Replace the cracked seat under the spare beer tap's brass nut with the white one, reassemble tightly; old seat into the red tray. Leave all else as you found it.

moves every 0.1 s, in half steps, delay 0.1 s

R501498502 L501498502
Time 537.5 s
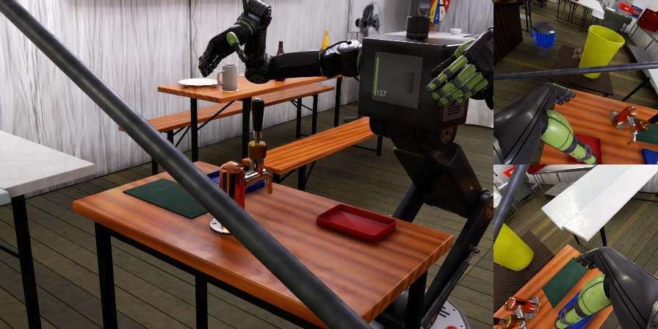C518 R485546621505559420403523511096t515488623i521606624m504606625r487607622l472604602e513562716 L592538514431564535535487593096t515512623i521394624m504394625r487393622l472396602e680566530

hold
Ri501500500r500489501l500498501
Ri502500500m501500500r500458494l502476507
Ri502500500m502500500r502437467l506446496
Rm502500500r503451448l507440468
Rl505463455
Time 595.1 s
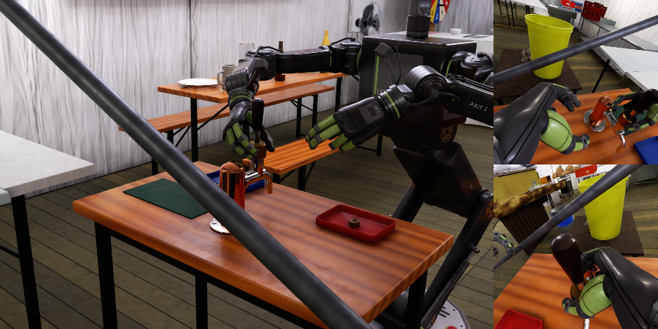C518 R509585544556565449433500426044t515517624i524576625m506576625r490541566l479539559e512552662 L539568519446564554571500571050t515486625i524421625m506421626r490460566l479461559e655562525

R507496549t500499500e486488543
R476496551e488502539
R464500530
R471500498i499494500m499490497
R486498483i499493499m499490497
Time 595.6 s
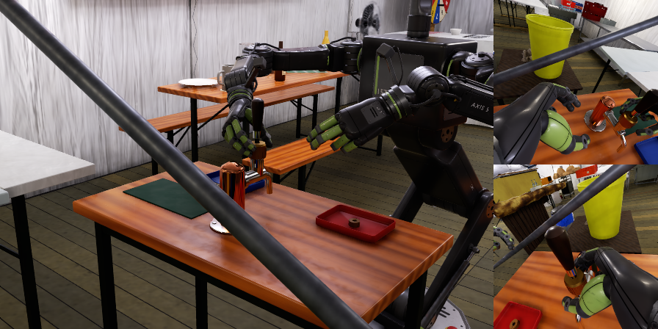C518 R508585550557564449433500425048t515518624i525581626m507581626r490540566l479539559e510550670 L540568518446564554571500571050t515486625i524421625m506421626r490460566l479461559e655562525

R499496487i499496500m500495499
Ri500499500m500500501
Ri500501500m500502501
hold
hold
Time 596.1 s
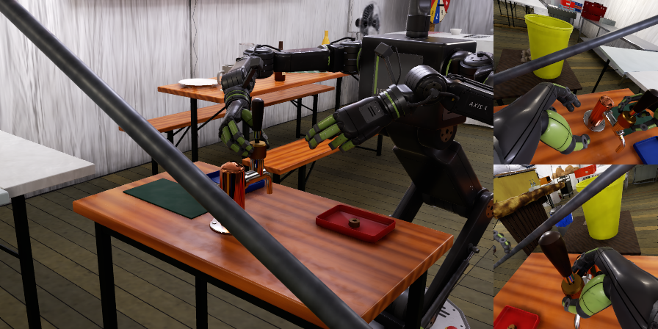C518 R507585548557564449433500426043t515517624i524575625m506576625r490540567l479539559e511551667 L539568519446564554571500571050t515486625i524421625m506421626r490460566l479461559e655562525

Rt500505500i500496500m500495500
Rm500495500
Rt500501500i500496500m500495500
Rt500499500i500496500m500499500
Ri500496500
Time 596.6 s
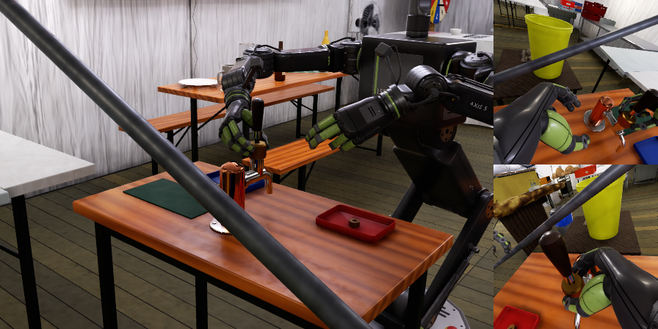C518 R507585548557564449433500426038t515519625i524572625m506572626r490540567l479539559e511551667 L539568519446564554571500571050t515486625i524421625m506421626r490460566l479461559e655562525

Ri500498500
Rt501516497i499495499m500493498r500500498l500500499
Rt502532491i498487496m500485495r500500497l500500497
Rt504541485i498481494m499480492r500500497l501500497
Rr500500497
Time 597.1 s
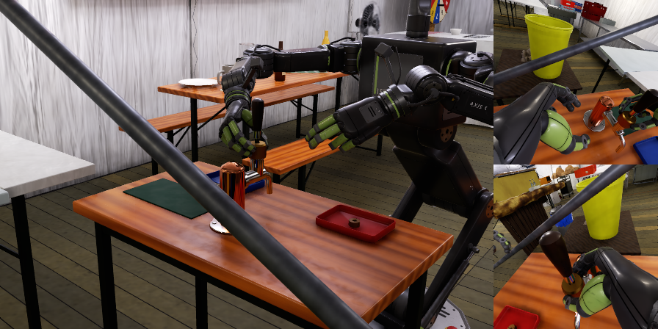C518 R507585548557564449433500426034t515521624i523570625m507571625r490540565l478539558e511551667 L539568519446564554571500571050t515486625i524421625m506421626r490460566l479461559e655562525

Rt505540485i498480494m499479492r500500497l501501498
Rr500500497l500500498
Rr500500497l500500498
R499496503500508500500r500500497l500500498
R502496503500516500500
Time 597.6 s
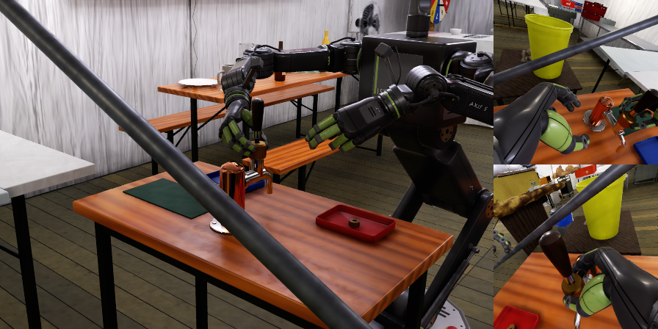C518 R507585548557564449433500426033t515521624i524569625m506570625r490540560l479540554e511551667 L539568519446564554571500571050t515486625i524421625m506421626r490460566l479461559e655562525

R502498503500522500500t505541484m499480492r500501498l500501498e501446502
R502498503500524500500
R503498505500524500500
R503500505499526498500r499501499l500501499e509452492
R503500505499526498500e503484498
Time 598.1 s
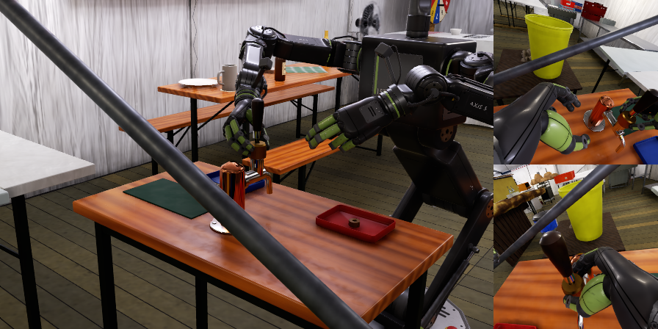C518 R507584548545565439420500441033t515521624i524569625m507570626r490541557l478541552e512537667 L539568519446564554571500571050t515486625i524421625m506421626r490460566l479461559e655562525

R503500505500528500500
R503500505500532500500i497480493r500501499
R505500504499538498500
R505500504500540500500
R505500504500540500500
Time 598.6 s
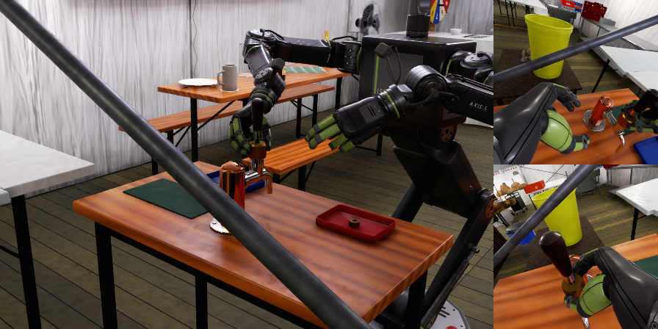C518 R507584549530564429408500462033t514522624i524569625m507571626r490542556l478542551e511539668 L539568519446564554571500571050t515486625i524421625m506421626r490460566l479461559e655562525

R505500504500540500500t508539485m498477490r500501499
R504500507500540500500
R502500508499542498500
R503500510499542498500
R503500510500542500500
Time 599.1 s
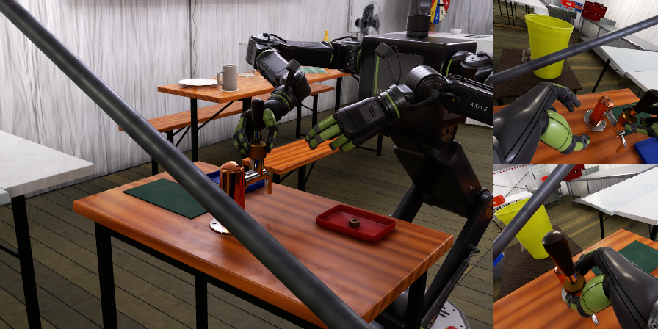C518 R508584548501564423400500498031t512524624i524568625m505572626r490543556l478542551e513541660 L539568519446564554571500571050t515486625i524421625m506421626r490460566l479461559e655562525

R503500510502540499500
R503500510501528497500t510537486i497480493m500476489
hold
hold
R500498512t511536486m498475488
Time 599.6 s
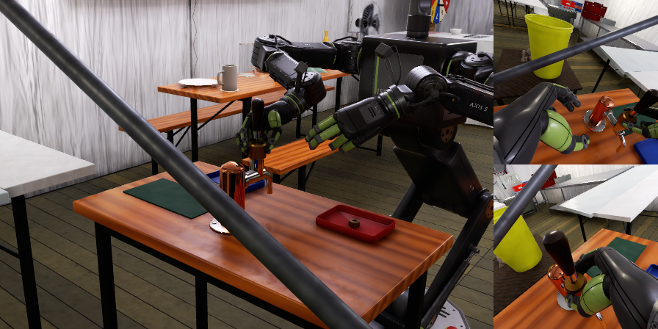C518 R508584547486564424402500519031t512524623i525568625m507572626r490543556l478542551e517542652 L539568519446564554571500571050t515486625i524421625m506421626r490460566l479461559e655562525

Rt509530490i497484495m498479491
Rt504512498i499494499m499492498
Rt500499500i500501500m500501500
Rt500497500i500503500m500503500
Rt500496499i500504499m500505499
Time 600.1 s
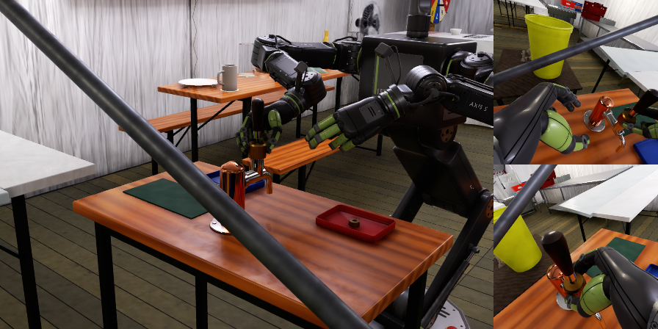C518 R508584548485564424402500519035t512522624i525571626m508574627r490543556l478542551e517542652 L539568519446564554571500571050t515486625i524421625m506421626r490460566l479461559e655562525

Rt501487500i499514499m500512499r500499502l500499501
Rt502486500i499515499m499509499r500498506l501498505
Rt502492501i499508500m499504499r500499504l500499504
Rt501499500i499501500r500499507l500499503
Rt501502501l501498503
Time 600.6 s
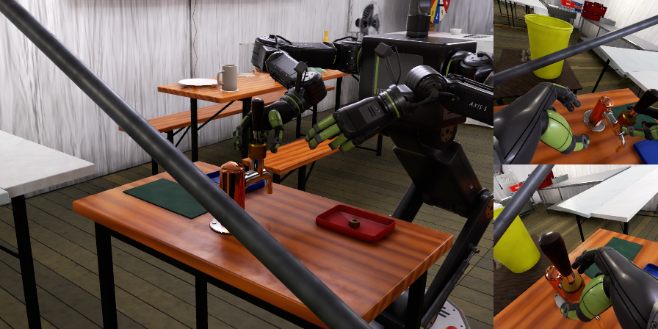C518 R508584549484564425402500521061t514508624i524585625m507584625r490541560l478540555e518542652 L539568519446564554571500571050t515486625i524421625m506421626r490460566l479461559e655562525

R500496504i500499500r500499504
R503488517r500500502l501499502
R506474531l500500501
R511460547
R512450560l500501501
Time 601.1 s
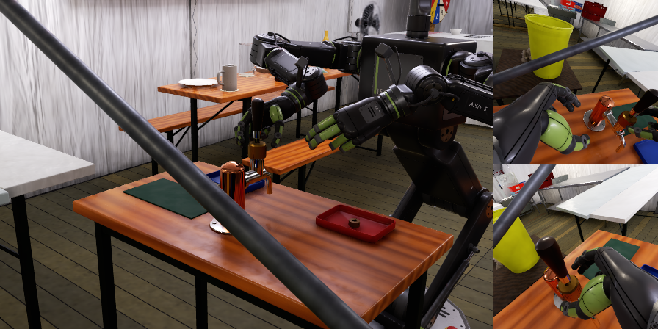C518 R509581553484564425402500521059t515510625i524584625m507584625r490540566l479538558e516540654 L539568519446564554571500571050t515486625i524421625m506421626r490460566l479461559e655562525

R512446565e485460550
R513446562l500501501
R512454553
R510466541
R504480523
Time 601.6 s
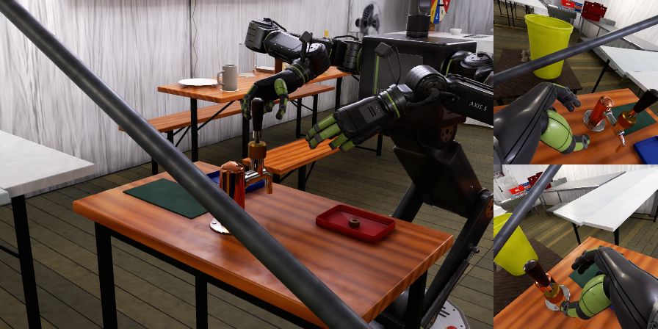C518 R512568568484564425402500521059t515510625i524584625m507584625r490540566l479539559e513531667 L539568519446564554571500571050t515486625i524421625m506421626r490460566l479461559e655562525

hold
hold
hold
hold
hold
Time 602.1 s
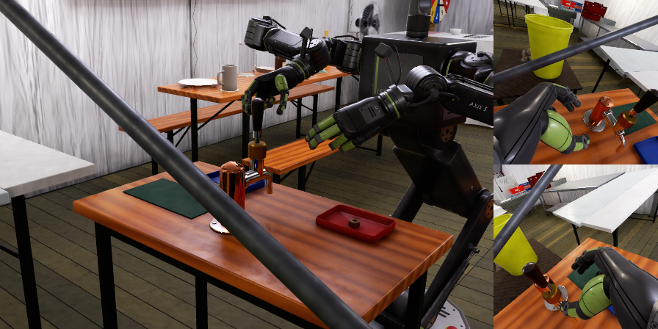C518 R512567569484564425402500521059t515510625i524584625m507584625r490540566l479539559e513530669 L539568519446564554571500571050t515486625i524421625m506421626r490460566l479461559e655562525

hold
hold
hold
hold
hold
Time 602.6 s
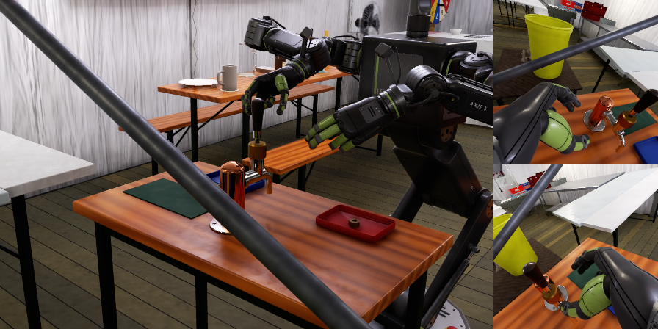C518 R512567569484564425402500521059t515510625i524584625m507584625r490540566l479539559e513530669 L539568519446564554571500571050t515486625i524421625m506421626r490460566l479461559e655562525

hold
hold
hold
hold
hold
